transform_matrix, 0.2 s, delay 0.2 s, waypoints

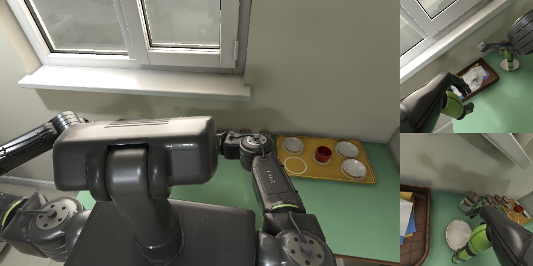R 522 90 50, 8 7 -99, 79 -62 2, 96, tips 15 -9 124, 23 102 125, 6 103 125, -10 40 66, -21 39 59. L 409 318 180, 2 -12 -99, -100 5 -2, 21, tips 15 -29 124, 23 -65 126, 7 -65 125, -10 -40 66, -21 -39 60. Base. Camera -108 -97 819, 68 16 -71, 17 -98 -5
right matrix: 0.613 0.786 0.076 0.522 0.784 -0.617 0.067 0.090 0.099 0.019 -0.995 0.050; gripper: 0.096; thumb: 0.015 -0.009 0.124; index: 0.023 0.102 0.125; middle: 0.006 0.103 0.125; ring: -0.010 0.040 0.066; little: -0.021 0.039 0.059
left matrix: -0.057 -0.998 0.016 0.409 -0.991 0.054 -0.124 0.318 0.123 -0.022 -0.992 0.180; gripper: 0.021; thumb: 0.015 -0.029 0.124; index: 0.023 -0.065 0.126; middle: 0.007 -0.065 0.125; ring: -0.010 -0.040 0.066; little: -0.021 -0.039 0.060
base: 0.000 0.000 0.000

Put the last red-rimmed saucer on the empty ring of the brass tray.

right matrix: 0.613 0.786 0.076 0.523 0.784 -0.618 0.066 0.090 0.099 0.019 -0.995 0.030; index: 0.023 0.103 0.126; middle: 0.006 0.103 0.126; ring: -0.010 0.041 0.065
left matrix: -0.058 -0.998 0.016 0.409 -0.990 0.056 -0.129 0.318 0.128 -0.023 -0.992 0.180; thumb: 0.015 -0.028 0.124; middle: 0.007 -0.065 0.126; ring: -0.010 -0.041 0.066; little: -0.021 -0.039 0.059
base: 0.000 0.001 0.000
